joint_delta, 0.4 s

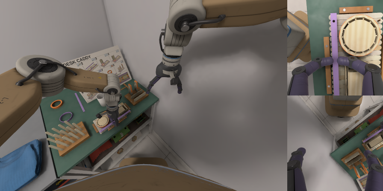R joints 125 3 -111 86 -73 35 82, 399 -94 267, 0 0 -100, 0 100 0, 126, tips 0 -74 146, 0 74 147. L joints 90 6 -123 79 -70 11 25, 362 193 13, -16 18 -97, 75 67 0, 6, tips 0 12 130, 0 -11 131. Torso joints 525. Base. Head 0 49. Camera 98 0 590, 65 0 -76, 0 -100 0

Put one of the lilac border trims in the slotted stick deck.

Ri500500500 L492496496488504499495494t500498499i500504498
